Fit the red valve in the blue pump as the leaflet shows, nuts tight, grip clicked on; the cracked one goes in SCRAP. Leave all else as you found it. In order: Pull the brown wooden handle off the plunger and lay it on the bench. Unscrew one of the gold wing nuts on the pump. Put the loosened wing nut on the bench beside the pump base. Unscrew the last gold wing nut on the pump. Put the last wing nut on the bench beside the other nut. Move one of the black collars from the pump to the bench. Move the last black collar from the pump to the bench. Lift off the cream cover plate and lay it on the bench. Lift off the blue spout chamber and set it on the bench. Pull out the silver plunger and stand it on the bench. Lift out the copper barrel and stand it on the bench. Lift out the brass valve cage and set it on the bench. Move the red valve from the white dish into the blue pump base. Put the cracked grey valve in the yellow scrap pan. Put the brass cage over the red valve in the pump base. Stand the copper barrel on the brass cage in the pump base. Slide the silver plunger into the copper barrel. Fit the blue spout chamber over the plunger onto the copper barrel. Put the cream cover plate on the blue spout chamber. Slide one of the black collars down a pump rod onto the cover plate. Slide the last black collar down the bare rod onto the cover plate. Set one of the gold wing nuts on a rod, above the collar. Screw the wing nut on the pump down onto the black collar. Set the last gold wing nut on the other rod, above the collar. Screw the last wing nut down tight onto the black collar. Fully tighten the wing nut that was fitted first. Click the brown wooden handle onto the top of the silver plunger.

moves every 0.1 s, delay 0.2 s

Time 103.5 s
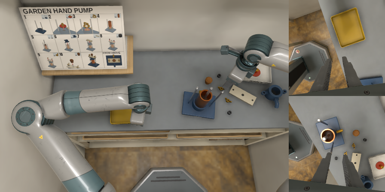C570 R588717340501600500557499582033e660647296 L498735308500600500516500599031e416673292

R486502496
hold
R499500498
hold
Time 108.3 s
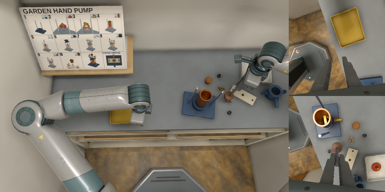C570 R609730341500600500543500590012e676658289 L498735308500600500516500599031e416673292

R542540483499496500500
R532535487499496500500
R519527492
R509519495
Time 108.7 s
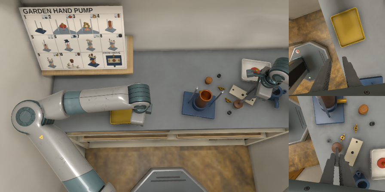C570 R625745335499600500537500593012e689668279 L499734308500600500516500599031e416672292

R502510497
hold
hold
hold
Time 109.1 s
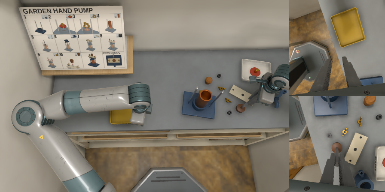C570 R629753333499600499535501594012e692672276 L499735308500600500516500599031e416672292

R500499499500500500521
hold
R500497499
R499493499
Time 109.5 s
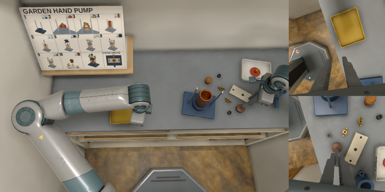C570 R629753333500600500535500594017e692673276 L499734308500600500516500599031e416672292

R499482499
R498470499
R495460500e495481500
R488455500500499500509
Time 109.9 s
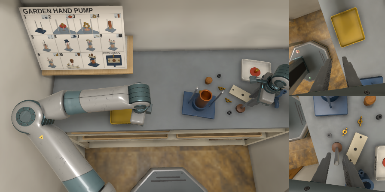C570 R630751333500600500535501594033e692672276 L499735308500600500516500599031e416672292

R471457502500498499500
R453461503500496499509
R439466504500494500500
R433468505500494500508e456472537
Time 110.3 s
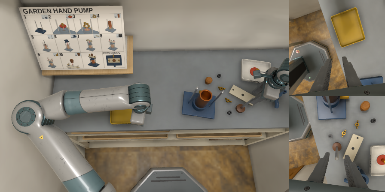C570 R626738333500600500535500594042e690666276 L499734308500600500516500599031e416673292

R431470505500494500500e452472537
R430473505500494500509e448473536
R429485504500493500500e446481537
R431500504500493500508e447491536
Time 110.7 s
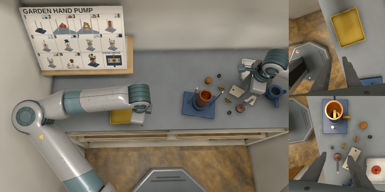C570 R607728335500600500529500596059e677657287 L498734308500600500516500599031e416672292

R440523504500493501500e454505535
R452540503500494501504
R466545502501495501500
R476540500501496501500
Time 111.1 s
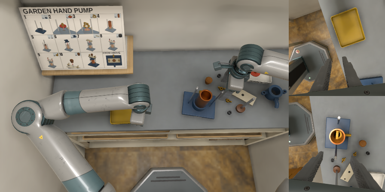C570 R585726337501600500522500598076e660652299 L498735308500600500516500599031e416673292

R486525500
hold
R497504499
hold
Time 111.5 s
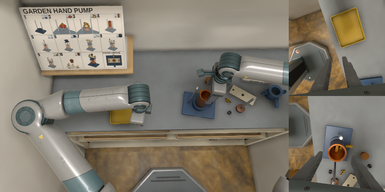C570 R576740338500600500517500599080e653658306 L498735308500600500516500599031e416672292

hold
hold
R501509499
R501520499
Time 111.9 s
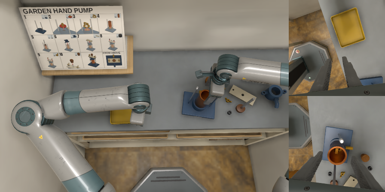C570 R575741338500600500517500599080e653659306 L498734308500600500516500599031e416672292

R501531499
R501534499
R501530499e497515506
R501521499
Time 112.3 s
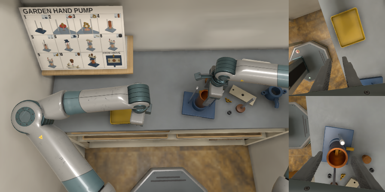C570 R575747338500600500517500599080e653662307 L498735308500600500516500599031e416672292

R500512499
hold
hold
hold
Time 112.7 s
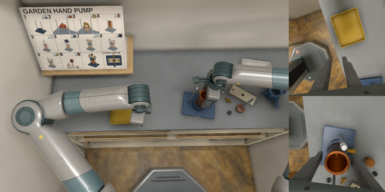C570 R575754338500600500517500599080e652665308 L498735308500600500516500599031e416672292

R500499499500500500467
hold
hold
hold
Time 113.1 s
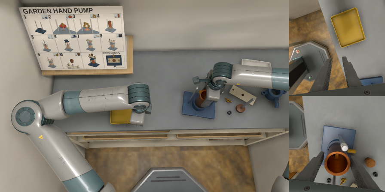C570 R575754338500600500517500599059e652666308 L498735308500600500516500599031e416672292

R500498499
R500494499
R500488499
R500479499
R500472499
R501470499
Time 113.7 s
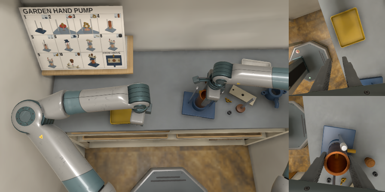C570 R575753338500600500517500599059e652665308 L498735308500600500516500599031e416672292

R500472499
R500480499
hold
hold
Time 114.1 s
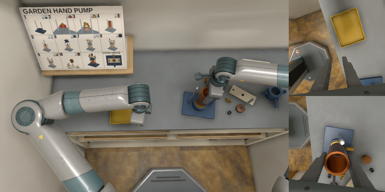C570 R575745338500600500517500599059e653661307 L498734308500600500516500599031e416672292

hold
hold
R504495510500505500500
R509494521500510500500
R514495535500516500500
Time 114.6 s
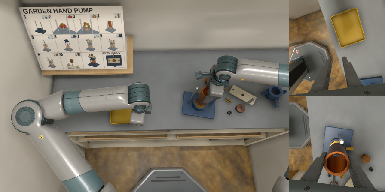C570 R575744338500600500517500599059e653660307 L498735308500600500516500599031e416672292

R518498544500520500500e494504504
R519502550501522500500e491508507
R520506551501523500500e489509508
R520509551501524500500e488513510
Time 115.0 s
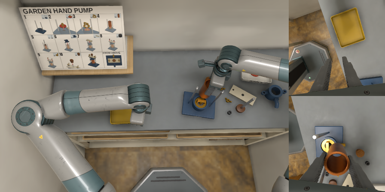C570 R579743349500600499533501594059e652661307 L498735308500600500516500599031e416672292

R520511551501524500500e484514512
R520512552501524500500e481517514
R520513552501524499500e478518514
R519513551501524499500e474518515
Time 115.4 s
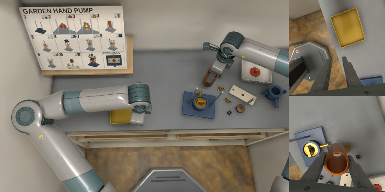C570 R585747366500600499556501583059e649665310 L498734308500600500516500599031e416672292

R518515549501524499500
R516521543502523500500
R513529534502522500500
R509533522501517500500
